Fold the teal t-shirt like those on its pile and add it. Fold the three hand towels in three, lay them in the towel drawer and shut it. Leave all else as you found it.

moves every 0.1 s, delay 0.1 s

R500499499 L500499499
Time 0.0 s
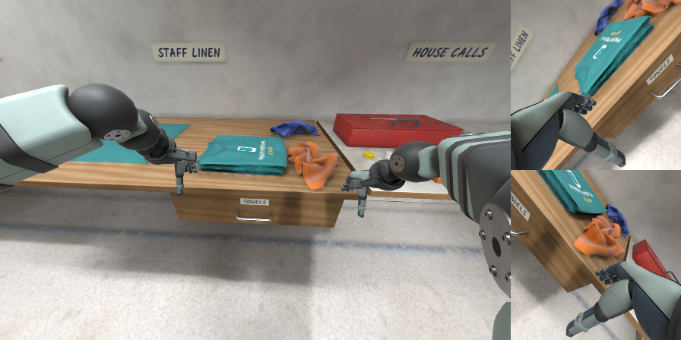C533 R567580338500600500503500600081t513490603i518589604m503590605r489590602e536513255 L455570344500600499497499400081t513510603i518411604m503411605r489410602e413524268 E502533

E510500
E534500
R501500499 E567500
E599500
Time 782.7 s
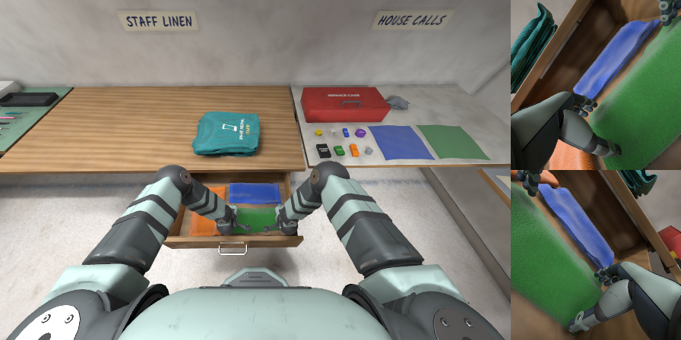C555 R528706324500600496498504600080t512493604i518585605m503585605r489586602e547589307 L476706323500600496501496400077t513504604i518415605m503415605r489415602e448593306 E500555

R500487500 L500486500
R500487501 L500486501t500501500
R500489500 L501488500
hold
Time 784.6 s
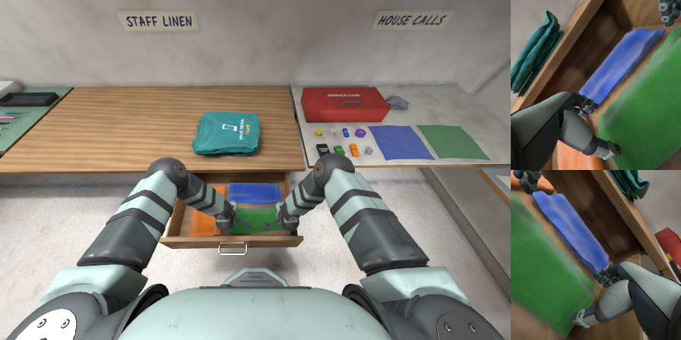C555 R529702325500600496498504600067t512500605i518579606m503580605r489580602e548585308 L476702324500600496501496400067t513500605i518421606m504420605r490420602e447589307 E500555

R500502500t500503500i500497500m500495500r500496500 L500502501t500495500i500504500m500505500r500504500
R500502500t500504500i500495500m500495500r500496500 L500502501t500495500i500504500m500505500r500504500
R499502500t500506500i500495500m500495500r500494500 L500502500t500495500i500504500m500505500r500504500
R500503501t500504500i500496500m500495500 L500502501t500496500i500504500m500505500r500505500
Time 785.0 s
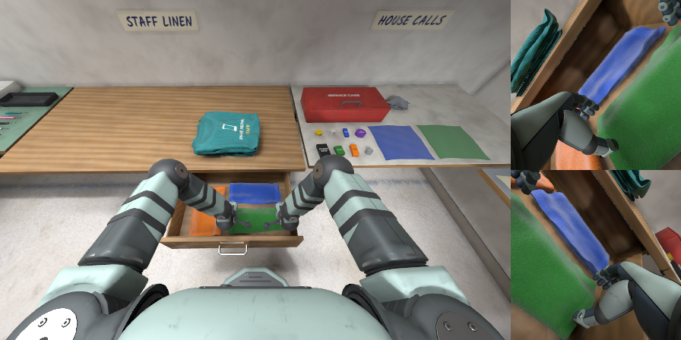C555 R528703326500600496498504600058t513504605i518574605m503574605r489575602e548586307 L476703325500600496501496400055t513494605i518426606m504426605r490426602e447590307 E500555

R500503501t500505500i500495500m500495500r500495500 L500502501t500496500i500505500m500505500r500506500
R500502500t500504500i500495500m500495500r500495500 L500502500t500496500i500504500m500505500
R500502500t500505500i500494500m500495500r500495500 L500503500t500496500i500505500m500505500r500505500
R500502500t500507500i500495500m500495500r500495500 L500503500t500496500i500505500m500505500r500505500
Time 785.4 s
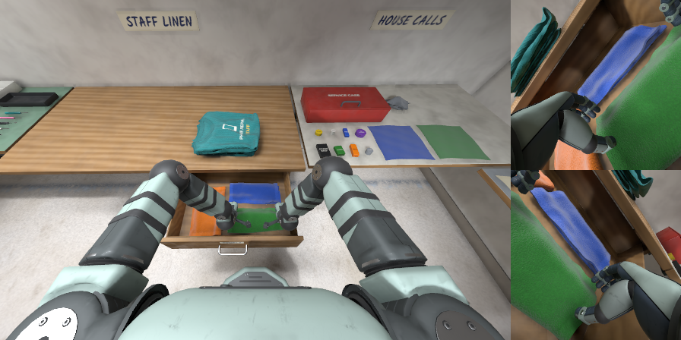C555 R528704326500600496498504600046t513509605i518568605m503568605r490568602e548588307 L476704326500600496501496400045t513489604i518431606m504432605r490432602e448591307 E500555

R500502500t500505500i500495500m500495500r500495500 L500502500t500495500i500506500m500505500r500505500
R500502501t500507500i500495500m500495500r500495500 L500502501i500505500m500505500r500505500
R500502501i500495500m500495500r500494500 L500502501t500495500i500506500m500505500r500506500
R500502500t500504500i500495500m500495500r500495500 L500502500t500493500i500506500m500505500r500506500
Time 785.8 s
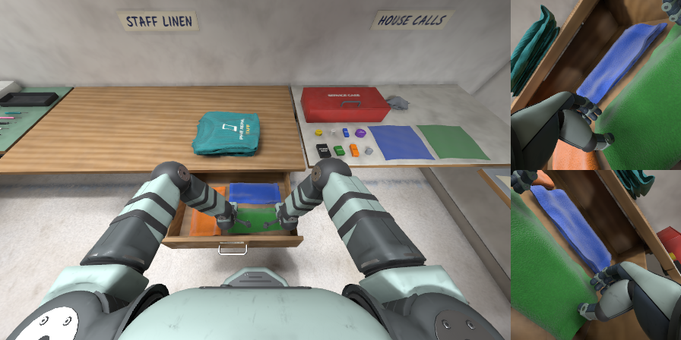C555 R528705327500600496498504600033t513516605i517562605m503562605r490562602e547589307 L476705326500600496501496400034t513484605i518438606m504439605r490438602e448592306 E500555

R500502500t500504500i500495500m500495500r500494500 L500502500t500496500i500506500m500505500r500506500
R500504500t500505500i500495500m500495500 L500504500t500496500i500505500m500505500
R500505499t500505500 L500505500i500502500m500501500
R500506499t500507498i500496499m500498499 L500506499t501490498i500506498m500502499
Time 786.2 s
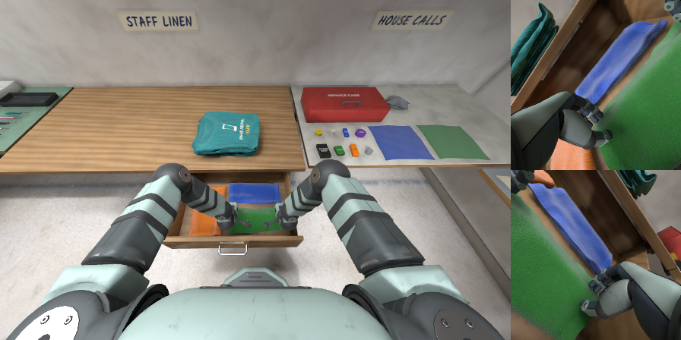C555 R528707327500600496498504600022t513521605i517556605m503555605r490556602e547590307 L476707327500600496501496400022t513479605i518445606m504445605r490444602e448593306 E500555

R500505500t501513496i500492498m500496498r500494500 L500506499t500499500i500501500m500501500
R500505499t500501500i501500500m501500500r500499500 L500505499t500499500i500501500
R500506499t500496501i500502501m500501501 L500505499t500494498i500503499m500502499
R500506499t500499501i500501501m500500501r500498500 L500506499t499500500i500499500m499500500
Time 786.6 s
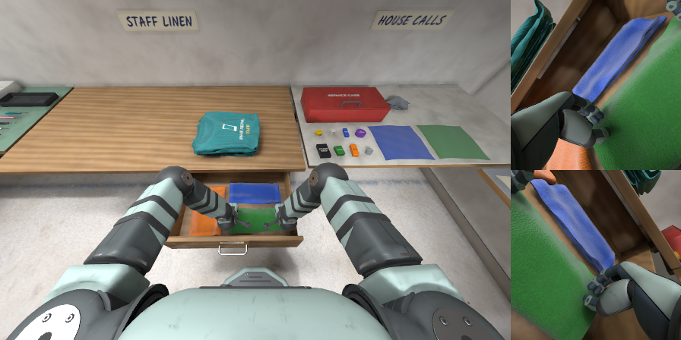C555 R528710327500600496498504600013t513527604i518553605m504553605r490553602e547593306 L476710327500600496501496400015t513474604i518448605m504446605r490445602e449596305 E500555

R500505499t500504499i500497499m500498500r500495500 L500506499
R500506499t500503500m500499500 L500506500m500499501
R501506499t500501500i500499500m500499500r500496500 L500506500t500502501
R501506499t500499500 L500506499
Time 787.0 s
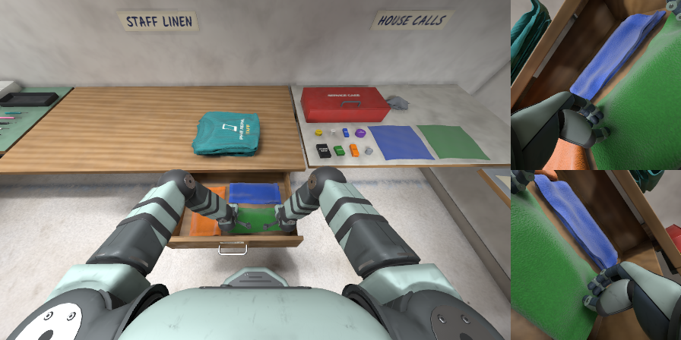C555 R528712328500600497498503600010t513528604i518551604m504551604r489549603e546595305 L476713327500600496501496400016t512475604i518446605m503446605r490445602e450598304 E500555

R500507499t500499500 L500506499i500499500
Lt500501500
R501505498m500502501
Ri500502501 Lt500502500i500498501
